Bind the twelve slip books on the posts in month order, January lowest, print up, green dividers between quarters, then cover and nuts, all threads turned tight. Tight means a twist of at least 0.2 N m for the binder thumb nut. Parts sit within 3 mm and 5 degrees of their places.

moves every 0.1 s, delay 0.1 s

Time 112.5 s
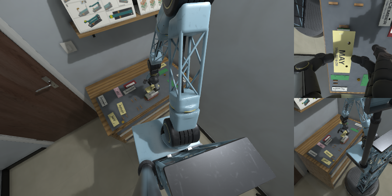C560 R515691392500600500442500581046t500463659i530595677m500533660r470595677e529518344

R500506500
R500507500
R500507500
R500509500
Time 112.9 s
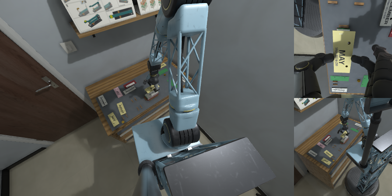C560 R515694392500600500442500581046t500463659i530595677m500533660r470595677e528520346

R500512499
R500522500
R500532500
R500537500
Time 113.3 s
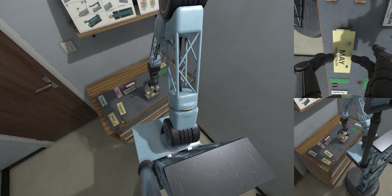C560 R514700392500600500442500581046t500463659i530595677m500533660r470595677e527523351

R500535500
R501526499
R501515500t500503498m500496499
R500505500t500501499m500499500
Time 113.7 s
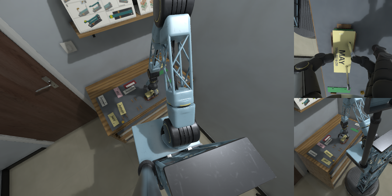C560 R515714392500600500442500582046t500463659i530595677m500533660r470595677e524534362

Rt500500501m500501500
R500499499t500499502
Rm500501500
R500499500500499500500t500497503i500511494m500504504r500511494
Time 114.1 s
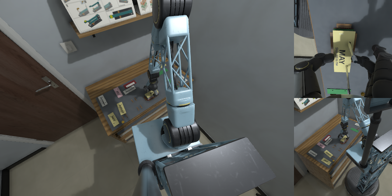C560 R515715392500600500442500582047t500463660i530595677m500533660r470595677e523535363

R500499500t500499501
Ri500517490r500516491
Ri500516490r500517489
R500499500i500515490r500515490
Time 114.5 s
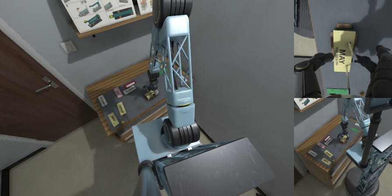C560 R514715392500600500441500581053t500461662i530606670m500537664r470606671e523535363

R500495500i500511491r500512491
R500489500t500499500r500507494
R500475500t500499501i500505496
R499461499r500502498
